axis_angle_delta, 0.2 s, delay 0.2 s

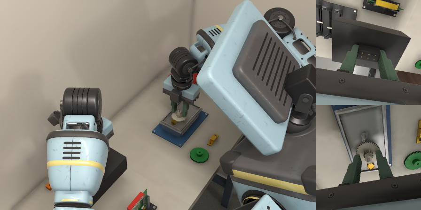R 518 -52 76, 0 0 -100, -98 -21 0, 30. L 453 348 223, 1 -1 -100, 16 -99 1, 39. Base. Camera -37 641 964, 49 -52 -70, -72 -69 1

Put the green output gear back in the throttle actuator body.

right position: -3.0 1.0 3.5; rotation: 0.13 -0.02 -0.99 0.5; gripper: 3.6
left position: 0.0 0.0 0.0; gripper: 0.0
base: 0.0 0.0 0.0
